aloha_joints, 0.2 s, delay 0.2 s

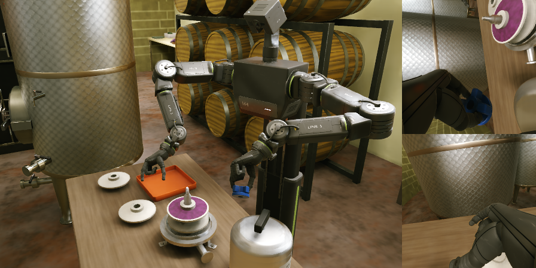R joints 100 28 -140 103 10 -53 -173, 607 -117 202, 49 55 -68, 74 -67 0, 45, tips 13 0 105, 12 79 106, 5 36 62, -8 34 55, -18 33 50. L joints 81 68 -92 118 36 -44 2, 568 263 303, 58 39 -71, -56 83 0, 14, tips 13 -19 104, 13 -54 105, 5 -38 53, -9 -36 47, -19 -35 43. Torso joints 928. Camera 1203 744 802, -65 -66 -38, -71 71 -1
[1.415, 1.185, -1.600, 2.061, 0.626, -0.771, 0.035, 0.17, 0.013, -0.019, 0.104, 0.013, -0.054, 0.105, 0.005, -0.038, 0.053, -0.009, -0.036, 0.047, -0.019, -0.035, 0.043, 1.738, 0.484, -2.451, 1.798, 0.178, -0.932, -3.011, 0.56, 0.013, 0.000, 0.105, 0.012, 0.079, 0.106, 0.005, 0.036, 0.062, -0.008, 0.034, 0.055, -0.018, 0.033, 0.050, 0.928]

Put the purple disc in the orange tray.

[1.419, 1.185, -1.600, 2.061, 0.633, -0.772, 0.031, 0.00, 0.014, -0.035, 0.100, 0.015, -0.038, 0.100, 0.005, -0.037, 0.053, -0.009, -0.035, 0.047, -0.018, -0.036, 0.043, 1.825, 0.291, -2.414, 1.857, 0.315, -0.984, -3.016, 0.36, 0.013, 0.008, 0.105, 0.013, 0.071, 0.106, 0.005, 0.036, 0.061, -0.009, 0.034, 0.055, -0.018, 0.032, 0.050, 0.926]
